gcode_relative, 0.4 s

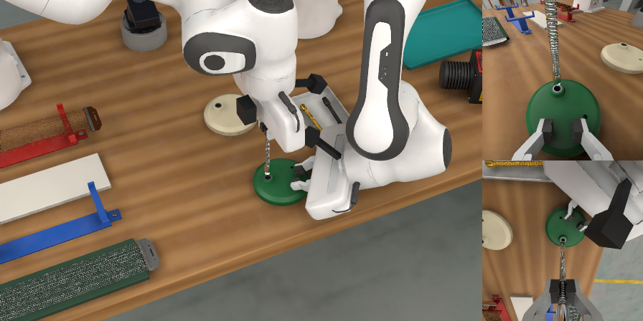R 496 118 160, 0 -1 -100, 99 14 0, 7. L 519 174 31, -44 -77 -47, -87 50 0, 22. Camera 1402 -206 1188, -63 19 -76, 31 95 -2

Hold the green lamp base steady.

T1 G91 G1 X1.3 Y0.2 Z-10.4 A0.0 B0.0 C0.0 S0.4
